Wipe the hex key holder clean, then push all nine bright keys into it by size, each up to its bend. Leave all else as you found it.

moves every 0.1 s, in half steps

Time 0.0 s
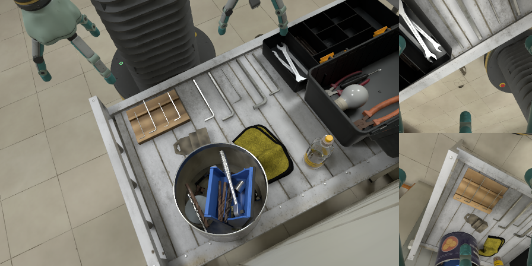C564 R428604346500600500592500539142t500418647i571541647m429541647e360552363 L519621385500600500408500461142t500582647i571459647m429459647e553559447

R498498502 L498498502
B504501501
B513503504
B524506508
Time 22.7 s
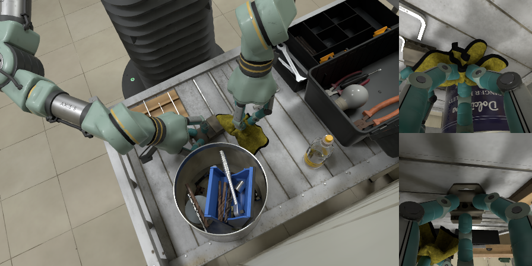C564 R482655324549582530487472595020t500483647i516510647m484509647e392600340 L509638325489597477599510491006t500508647i509493647m490493647e545589402

L414510549482504536500e521588548
Ri505498501 L426518542485502532500
L448534527490502523500
L473550513495500513500
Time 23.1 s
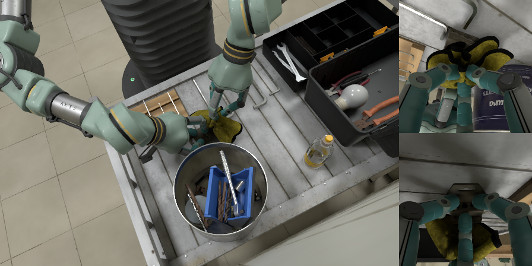C564 R482655324549582530487472595020t500483647i516509647m484509647e392600340 L495641332470590468595527488006t500508647i509492647m490492647e548603410

L490554503
Rt500492502 L494548503
Rm499501500 L491530511
Ri505497501 L484516524
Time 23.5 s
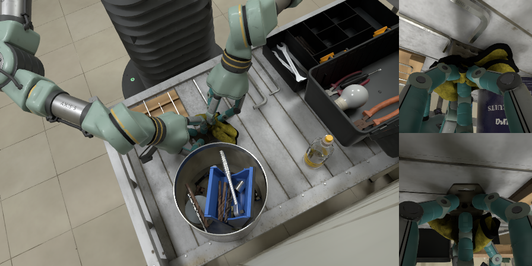C564 R482655324549582530487472595018t500482646i516509647m487508646e392600340 L494648333468589467595529488006t500508646i509492646m490492647e547609412

L477514534
Rt500493503m495501501 L476514537
Rt500494503 L491512513
L511508485
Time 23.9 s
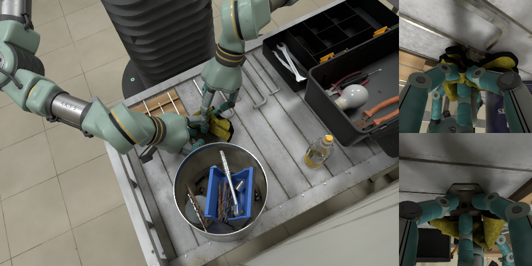C564 R482655324549582530487472595020t500482646i516509647m484509647e392600340 L491649337468589467595529488006t500507646i509492646m490492647e547610414

Rm499500500 L526508461
Rm501500500 L531508451
L535508448500500500500
L529508453
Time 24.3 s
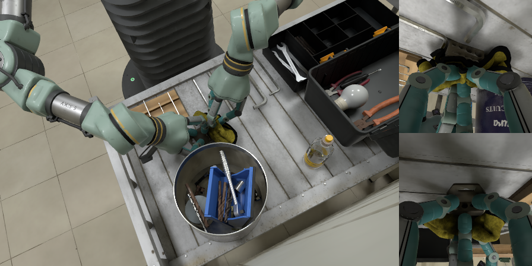C564 R482655324549582530488472595019t500482646i516509647m485508646e392600340 L495649330468589467595530487006t500507646i509492646m490492647e546608411

L516508480
L493508513
L478508538
Ri505498501 L469508551
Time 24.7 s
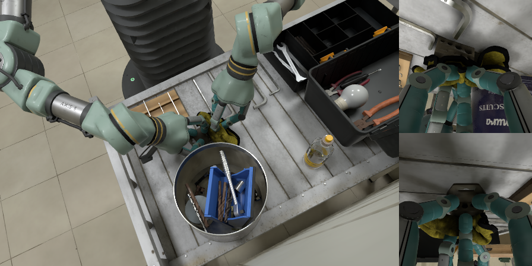C564 R482655324549582530487472595020t500482646i516509647m485509647e392600340 L496649329468589467595529487006t500507646i509492646m490492647e546608411

L465508556
L467508552
L484508524
L507508491
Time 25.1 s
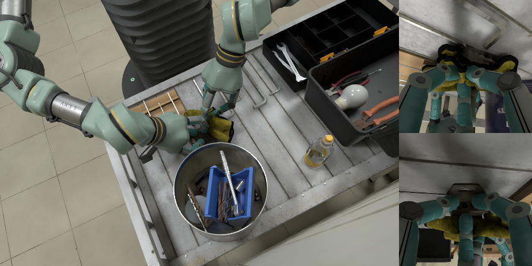C564 R482655324549582530487472595020t500482646i516509647m485509647e392600340 L491649337468589466595529487006t500507646i509492646m490492647e547610414

L525508465
L531508453
L535508448
L531508453
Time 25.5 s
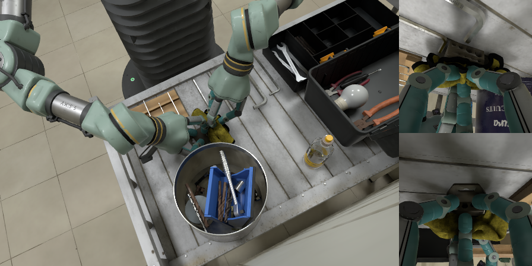C564 R482655324549582530488472595019t500483646i516509647m485508646e392600340 L495649330468589467595530487006t500507646i509492646m490492647e546608411

L516508480
Rt500494503 L493508513
Rm499501500 L478506538
L469508551
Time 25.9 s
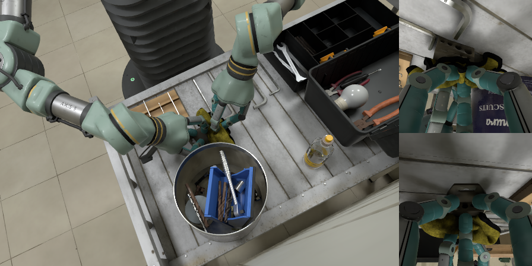C564 R482655324549582530488472595019t500483646i516509647m485509646e392600340 L496649329468589467595529487006t500507646i509492646m490492647e546608411

L465508556
L469508551
L484508524
L507508489
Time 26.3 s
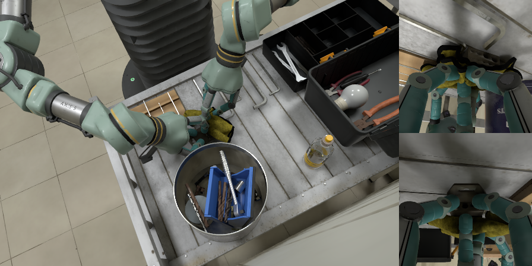C564 R482655324549582530488472595020t500483646i516509647m485509646e392600340 L491649337468589466595529487006t500507646i509492646m490492647e548610414

Rt500493502 L525506465
L531506453
L533508448
L529508453
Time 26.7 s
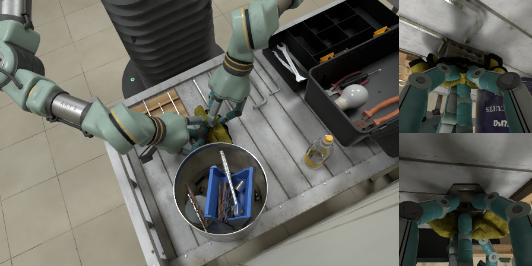C564 R482655324549582530488472595020t500482646i516509646m484508646e392600340 L495649330468589467595530487006t500507646i509492646m490492647e546608411

L516508480
Rm500502501 L495506513
L478506538
L469508551
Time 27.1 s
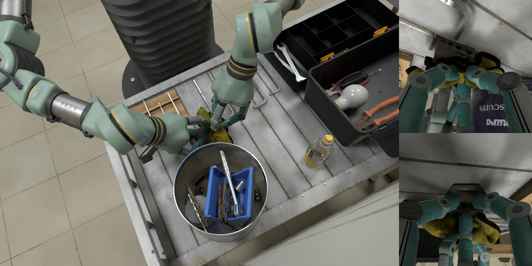C564 R482655324549582531487472595020t500482646i516509646m485510647e392600340 L496649329468589467595529487006t500507646i509492646m490492647e546608411

Rt500493503 L465508554
Ri505499502 L469508549
L488508517
Rm498499500 L514506480
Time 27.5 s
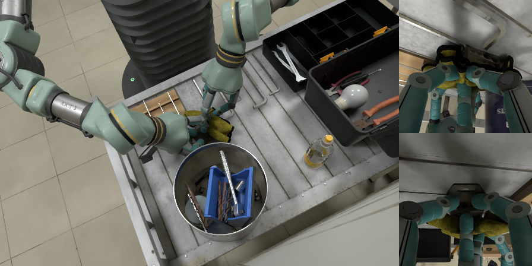C564 R482655324549582530487472595020t500482646i516508646m485510647e392600340 L491649337468589466595529487006t500507646i509492646m490492647e548610414

Rm499499500 L523506468
Rt500494503
Ri505500502
hold
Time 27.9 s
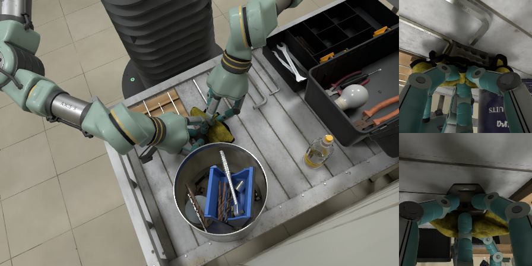C564 R482655324549582530487472595019t500483646i516509647m485508646e392600340 L494649333468589467595530487006t500507646i509492646m490492647e547609412

Rm499502501
hold
Rm498502501
Rm498502500 L493508511
Rt500493503 L486508522
L479508532
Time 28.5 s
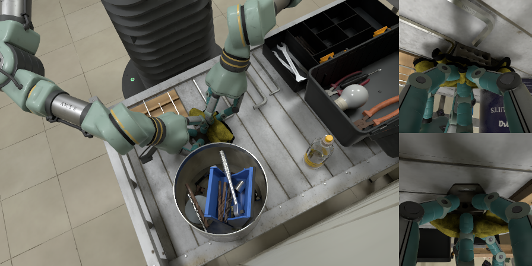C564 R482655324549582530487472595019t500483646i516509647m486509646e392600340 L493649334468589466595529487006t500507646i509492646m490492647e547609413

L477508534
Rm497501501 L491508513
Rm499499501 L511506485
Rm500499500 L526506463
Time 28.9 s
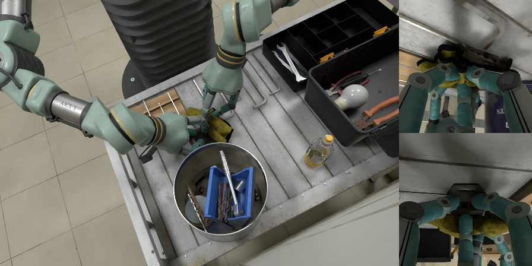C564 R482655324549582530488472595020t500483647i516509647m483509647e392600340 L491649335468589467595529487006t500507646i509492646m490492647e547610414

Rm501499500 L533506452
L535506448
L529506453
Rt500492502 L516506480
